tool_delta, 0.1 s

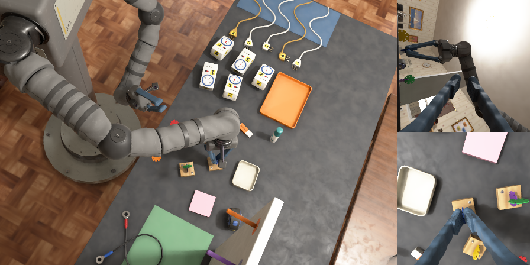R 192 1334 465, 2 99 -11, -99 1 -14, 1. L -18 1295 649, 57 -64 -51, -48 -77 43, 14. Camera 1390, 9 92 39, 100 -9 0

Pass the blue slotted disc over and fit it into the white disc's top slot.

R500500500500500500516 L500500500500500500500
